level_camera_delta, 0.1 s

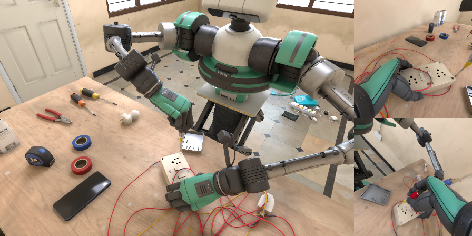R 16 406 464, 12 99 0, 94 -11 -33, 0, tips 22 40 123, 25 57 126, 4 50 123, -10 41 57, -19 34 62. L 27 534 352, -23 83 52, 92 1 39, 70, tips 16 -4 125, 22 -88 126, 4 -89 125, -12 -90 121, -28 -85 109. Camera 562, 1 63 78, 100 -1 0

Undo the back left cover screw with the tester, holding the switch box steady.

R502500500499552499500t496522490i496483493m501493495r500500500l501500500 L500501500500500499485t502464495i499520499m500513499r500504500l501500501
